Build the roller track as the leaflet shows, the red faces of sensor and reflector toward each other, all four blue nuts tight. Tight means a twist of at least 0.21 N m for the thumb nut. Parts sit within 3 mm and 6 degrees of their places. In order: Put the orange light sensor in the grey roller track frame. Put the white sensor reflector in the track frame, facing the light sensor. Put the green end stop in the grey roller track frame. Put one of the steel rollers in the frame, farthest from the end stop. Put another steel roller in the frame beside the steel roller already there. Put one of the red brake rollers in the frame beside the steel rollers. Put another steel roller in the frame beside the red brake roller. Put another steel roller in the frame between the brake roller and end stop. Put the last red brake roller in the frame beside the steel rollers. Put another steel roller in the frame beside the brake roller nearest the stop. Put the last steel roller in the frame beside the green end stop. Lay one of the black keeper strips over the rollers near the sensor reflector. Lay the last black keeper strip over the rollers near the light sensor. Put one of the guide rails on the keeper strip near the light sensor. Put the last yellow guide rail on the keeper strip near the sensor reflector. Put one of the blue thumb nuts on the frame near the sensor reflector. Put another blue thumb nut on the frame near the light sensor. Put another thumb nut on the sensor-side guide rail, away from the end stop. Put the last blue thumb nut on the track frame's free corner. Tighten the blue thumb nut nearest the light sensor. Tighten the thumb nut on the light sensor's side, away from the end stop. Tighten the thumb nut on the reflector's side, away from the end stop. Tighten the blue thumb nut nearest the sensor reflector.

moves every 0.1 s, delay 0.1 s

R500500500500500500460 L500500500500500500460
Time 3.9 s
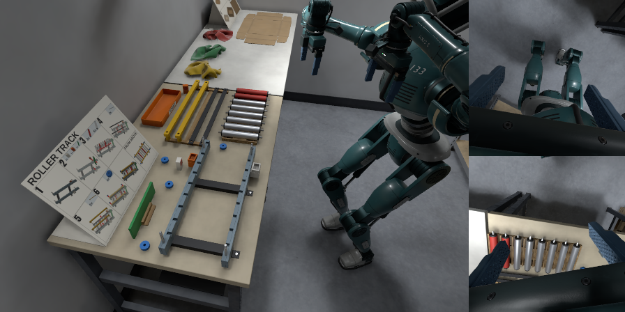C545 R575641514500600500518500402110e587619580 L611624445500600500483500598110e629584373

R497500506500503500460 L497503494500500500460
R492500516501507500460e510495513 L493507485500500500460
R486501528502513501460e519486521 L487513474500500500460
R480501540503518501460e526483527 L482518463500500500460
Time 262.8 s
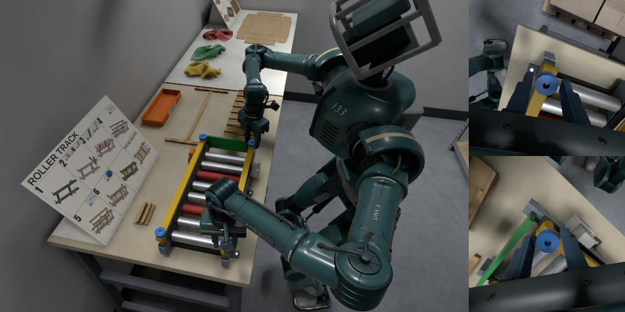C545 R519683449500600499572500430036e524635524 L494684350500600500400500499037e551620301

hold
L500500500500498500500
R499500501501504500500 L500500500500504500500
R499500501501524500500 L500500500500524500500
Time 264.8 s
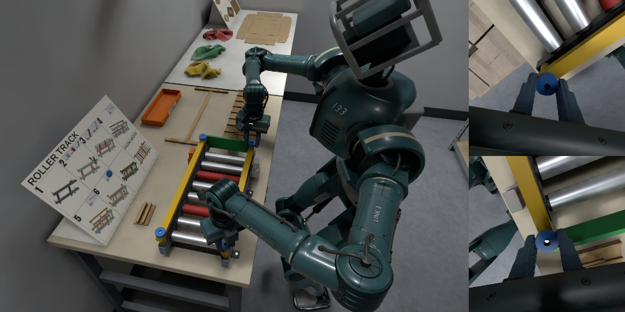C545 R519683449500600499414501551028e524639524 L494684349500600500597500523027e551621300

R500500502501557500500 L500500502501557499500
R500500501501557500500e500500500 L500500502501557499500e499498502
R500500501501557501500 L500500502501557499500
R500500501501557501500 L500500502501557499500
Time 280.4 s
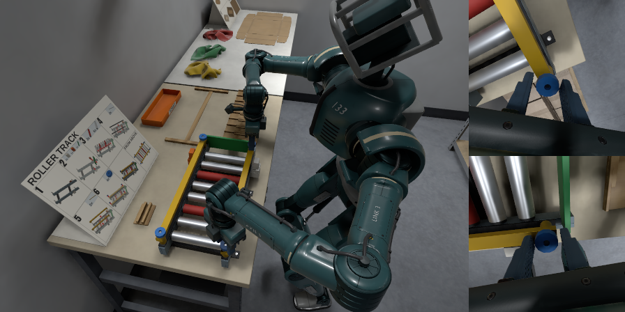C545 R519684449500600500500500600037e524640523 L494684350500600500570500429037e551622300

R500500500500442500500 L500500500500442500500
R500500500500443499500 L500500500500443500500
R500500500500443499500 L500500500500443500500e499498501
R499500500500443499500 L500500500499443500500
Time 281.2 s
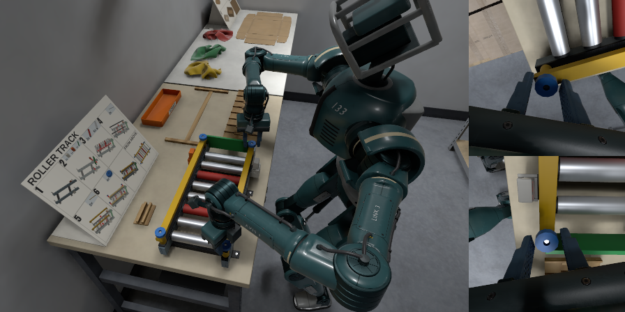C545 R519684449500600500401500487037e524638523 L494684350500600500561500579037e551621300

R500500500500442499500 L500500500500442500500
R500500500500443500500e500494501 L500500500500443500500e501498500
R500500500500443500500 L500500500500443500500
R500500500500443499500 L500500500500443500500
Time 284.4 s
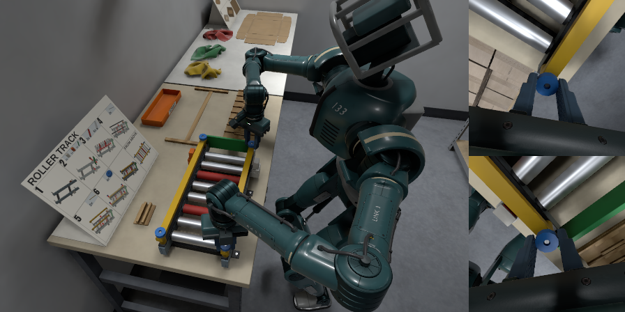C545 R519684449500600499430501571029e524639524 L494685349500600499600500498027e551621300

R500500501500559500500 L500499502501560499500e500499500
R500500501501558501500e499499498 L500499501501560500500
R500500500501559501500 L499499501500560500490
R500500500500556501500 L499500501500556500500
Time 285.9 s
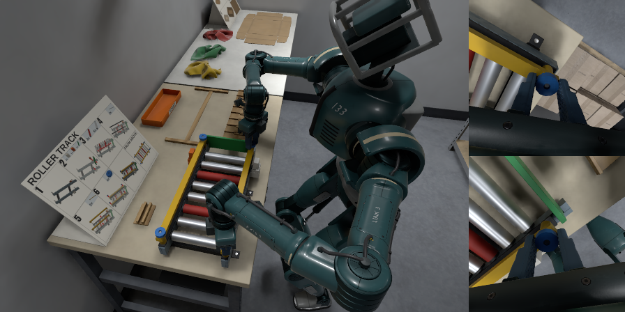C545 R519684449500600499577500564030e524642523 L494685350500600500490500400029e551621300

R500500501500533500500 L500500501500533499500
R500500501500518500500 L500500501500518499500
R500500501501508500500 L500500501500508500500
hold
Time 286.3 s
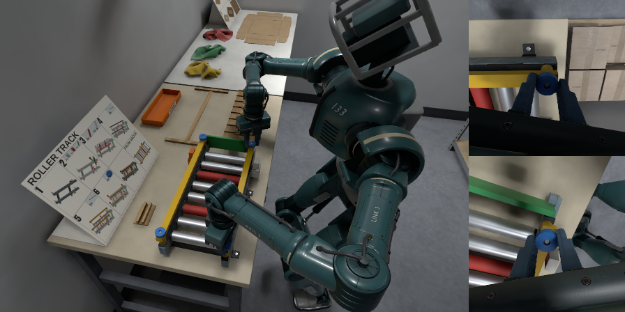C545 R519684449500600499595500530027e524643523 L494685350500600500453500412029e551622300

R500500500
hold
R500500500500501500516 L501500500500501500515
hold
hold
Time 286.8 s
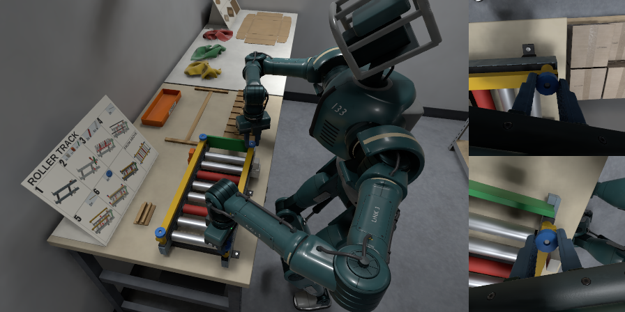C545 R519684449500600500596500528030e524643523 L494685350500600500451500413028e551622300

L500500500
R500499500 L500499500
R500490500e499492502 L500490500
R501479499499498500500e497479501 L501479500500497500500
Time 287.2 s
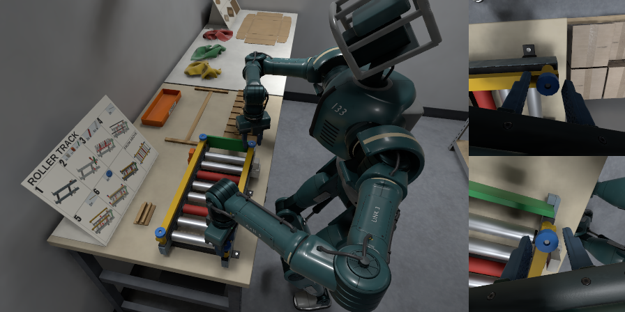C545 R519683449500600500596500527043e524641523 L494684350500600500450500413043e551621300

R506467498499488500500e496462502 L507468499500488500500
R512461497500478500500e495457499 L512462497500478500500
R514465497500476500500e498460498 L513466497500476500500e507495498
R512474497500478499500e500471497 L512474497500479500500e510495496
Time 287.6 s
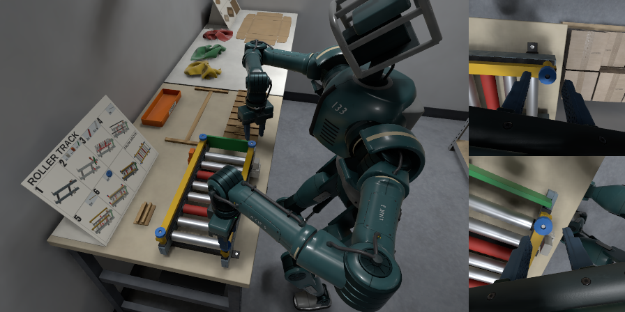C545 R521671449500600499590501543043e522629523 L497672349500600500466500406043e554618299

R508482498500484499500 L509482498500484500500
R506489499500490500500 L506489499500489499500
R504493499500493500500 L503493500500493499500
R502495499500495500500 L502495500500495500500
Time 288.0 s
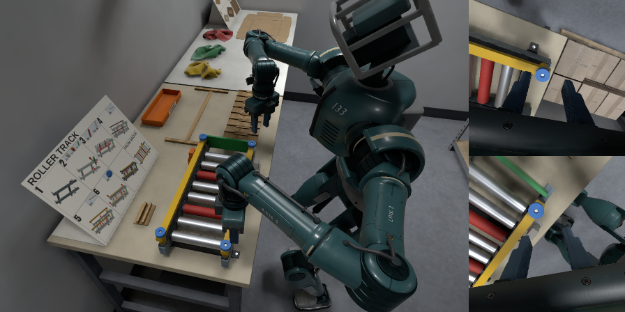C545 R525662448500600500576500565043e522620522 L501663348500600500492500400043e557616298

hold
R500499500
hold
hold
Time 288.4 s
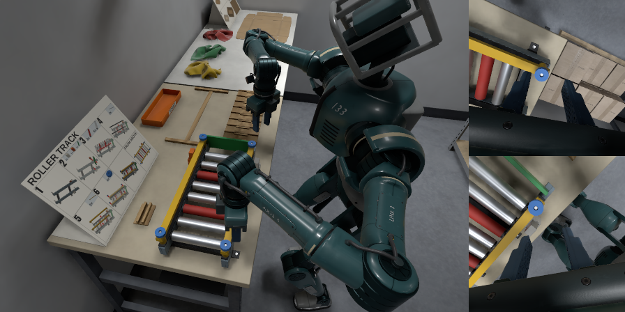C545 R526661448500600500574500568043e522620521 L501662348500600500495500400043e557616298

hold
hold
hold
hold
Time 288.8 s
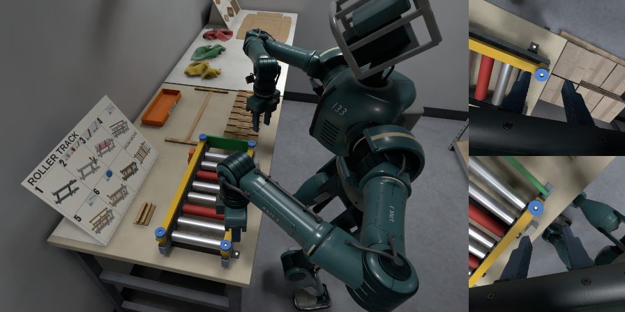C545 R526661448500600500574500568043e522620521 L501662348500600500495500400043e557616298

hold
hold
hold
hold
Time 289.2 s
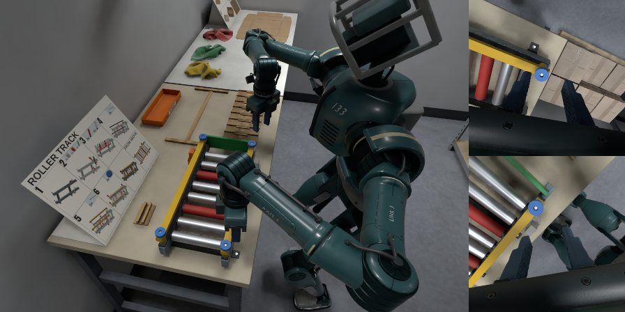C545 R526661448500600500574500568043e522620521 L501662348500600500495500400043e557616298

done
